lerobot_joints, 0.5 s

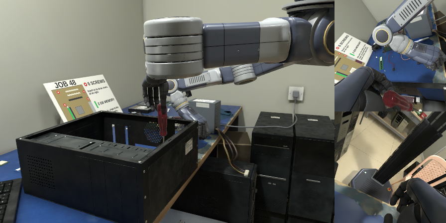R joints 2 69 -80 36 90 -109 -144, 483 -73 51, 0 0 -100, -100 2 0, 8, tips 18 31 106, 18 64 108, 6 44 74, -10 41 66, -21 39 60. L joints 51 88 -89 97 92 -53 -2, 513 121 215, -2 -6 -100, -68 73 -3, 24, tips 17 -28 124, 21 -68 125, 4 -66 124, -13 -62 121, -28 -64 109. Torso joints 664. Base. Camera 33 822 411, 53 -81 -24, -84 -55 -2
{"right_j1.pos": 2.2, "right_j2.pos": 68.6, "right_j3.pos": -79.5, "right_j4.pos": 35.6, "right_j5.pos": 90.3, "right_j6.pos": -108.9, "right_j7.pos": -143.8, "right_grip.pos": 8, "right_thumb_x.pos": 17.9, "right_thumb_y.pos": 30.5, "right_thumb_z.pos": 106.4, "right_index_x.pos": 17.8, "right_index_y.pos": 63.6, "right_index_z.pos": 107.7, "right_middle_x.pos": 6.4, "right_middle_y.pos": 43.6, "right_middle_z.pos": 73.8, "right_ring_x.pos": -10.2, "right_ring_y.pos": 40.7, "right_ring_z.pos": 65.8, "right_little_x.pos": -21.3, "right_little_y.pos": 38.6, "right_little_z.pos": 59.9, "left_j1.pos": 50.9, "left_j2.pos": 87.6, "left_j3.pos": -88.9, "left_j4.pos": 96.8, "left_j5.pos": 92.0, "left_j6.pos": -52.6, "left_j7.pos": -1.6, "left_grip.pos": 25, "left_thumb_x.pos": 16.6, "left_thumb_y.pos": -28.0, "left_thumb_z.pos": 124.2, "left_index_x.pos": 21.4, "left_index_y.pos": -67.5, "left_index_z.pos": 125.1, "left_middle_x.pos": 4.1, "left_middle_y.pos": -66.0, "left_middle_z.pos": 124.5, "left_ring_x.pos": -12.9, "left_ring_y.pos": -61.9, "left_ring_z.pos": 121.4, "left_little_x.pos": -27.5, "left_little_y.pos": -63.7, "left_little_z.pos": 108.8, "t1.pos": 664.0, "forward.pos": 0.0, "left.pos": 0.0, "turn_left.pos": 0.0}

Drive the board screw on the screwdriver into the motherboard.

{"right_j1.pos": 2.1, "right_j2.pos": 68.5, "right_j3.pos": -79.6, "right_j4.pos": 35.3, "right_j5.pos": 90.2, "right_j6.pos": -108.7, "right_j7.pos": -144.0, "right_grip.pos": 9, "right_thumb_x.pos": 18.0, "right_thumb_y.pos": 29.7, "right_thumb_z.pos": 106.5, "right_index_x.pos": 18.4, "right_index_y.pos": 63.3, "right_index_z.pos": 107.6, "right_middle_x.pos": 6.3, "right_middle_y.pos": 44.0, "right_middle_z.pos": 73.7, "right_ring_x.pos": -10.2, "right_ring_y.pos": 40.6, "right_ring_z.pos": 65.5, "right_little_x.pos": -20.7, "right_little_y.pos": 38.7, "right_little_z.pos": 59.3, "left_j1.pos": 44.0, "left_j2.pos": 92.3, "left_j3.pos": -92.7, "left_j4.pos": 107.7, "left_j5.pos": 58.5, "left_j6.pos": -66.9, "left_j7.pos": 70.4, "left_grip.pos": 9, "left_thumb_x.pos": 20.3, "left_thumb_y.pos": -58.2, "left_thumb_z.pos": 112.1, "left_index_x.pos": 20.2, "left_index_y.pos": -45.9, "left_index_z.pos": 117.2, "left_middle_x.pos": 5.1, "left_middle_y.pos": -58.2, "left_middle_z.pos": 121.6, "left_ring_x.pos": -12.9, "left_ring_y.pos": -61.9, "left_ring_z.pos": 121.5, "left_little_x.pos": -27.5, "left_little_y.pos": -63.7, "left_little_z.pos": 108.9, "t1.pos": 666.0, "forward.pos": 0.0, "left.pos": 0.1, "turn_left.pos": 0.0}
